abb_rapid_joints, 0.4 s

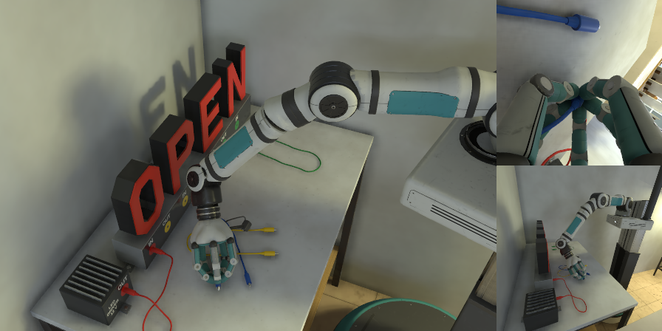R joints -32 84 57 50 67 -102, 470 462 30, -55 48 -68, -2 81 59, 9, tips 0 -14 143, 12 -4 142, 7 10 142, -7 9 142, -12 -3 143. Torso joints 883. Base. Camera -34 977 1117, 44 -56 -70, -78 -62 0
MoveAbsJ [-31.8,83.6,56.9,49.7,67.1,-102.5], vmax, fine, tool0;
g_MoveTo 8.9;
Set_thumb [0.0,-13.7,143.4];
Set_index [12.0,-3.8,142.5];
Set_middle [7.2,9.7,142.2];
Set_ring [-6.7,9.4,141.8];
Set_little [-12.2,-3.0,142.7];
Set_torso [882.5];
Set_base [0.0,0.0,0.0];

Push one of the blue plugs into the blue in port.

MoveAbsJ [-31.8,74.9,67.7,49.9,61.0,-99.5], vmax, fine, tool0;
g_MoveTo 0.5;
Set_thumb [0.0,-6.7,139.5];
Set_index [0.5,-0.2,134.9];
Set_middle [0.7,0.8,135.8];
Set_ring [-0.9,0.7,136.0];
Set_little [-0.5,-0.3,135.7];
Set_base [0.2,0.1,0.0];
